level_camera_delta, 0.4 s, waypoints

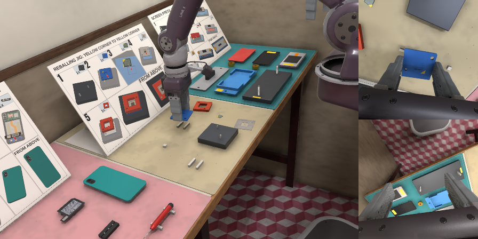R 413 298 1086, 0 100 0, -74 0 -68, 94. L -49 496 883, -1 100 0, -36 0 -93, 55. Base. Camera 570, -6 51 86, 99 11 0

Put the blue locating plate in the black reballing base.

R500500500500500500500 L588504451499517498490 B500500500
